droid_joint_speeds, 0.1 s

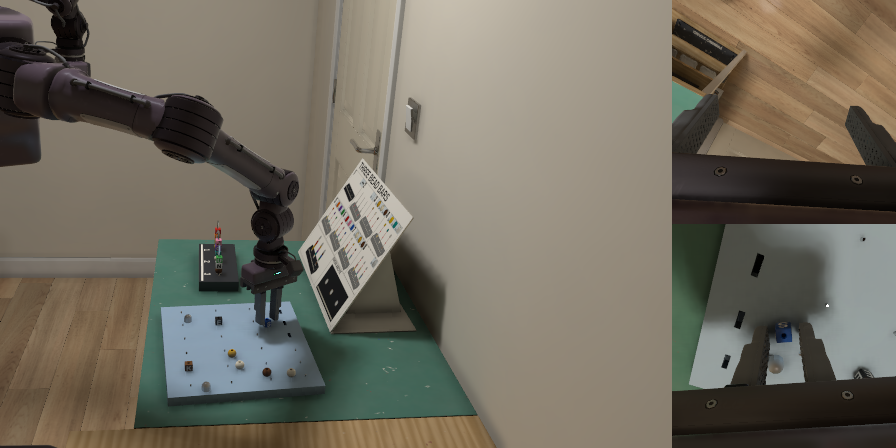R joints 82 57 -114 81 -58 0 20, 476 -383 42, 0 0 -100, -100 -8 0, 25. L joints 3 121 0 127 -72 26 131, 350 373 320, 0 0 -100, 0 100 0, 110. Torso joints 809. Base. Camera -267 -1477 764, 59 72 -36, 79 -61 8

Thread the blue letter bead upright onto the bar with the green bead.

[-0.04, -0.03, 0.00, -0.06, 0.04, 0.01, -0.02, 0.77, 0.00, 0.00, 0.00, 0.00, 0.00, 0.00, 0.00, 0.00, 0.000, 0.000, 0.000, 0.00]
